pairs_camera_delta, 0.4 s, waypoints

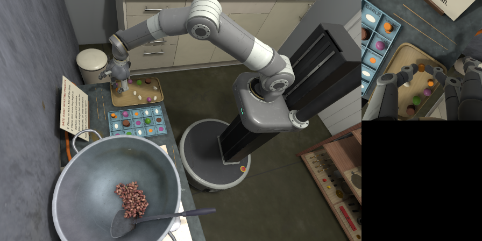R -340 -177 1064, -31 56 77, -70 -68 22, 15, tips 0 -21 176, 30 105 172, 0 18 178, -30 103 172. Base. Camera 950, 18 -48 -86

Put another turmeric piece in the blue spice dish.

position x=+65 y=+62 z=-32 rotation rx=+1.3 ry=-3.2 rz=-7.0 grip=-14 thumb thumb_x=+0 thumb_y=+6 thumb_z=-2 index index_x=+0 index_y=-2 index_z=+1 middle middle_x=+0 middle_y=-8 middle_z=-3 ring ring_x=+0 ring_y=-2 ring_z=+1
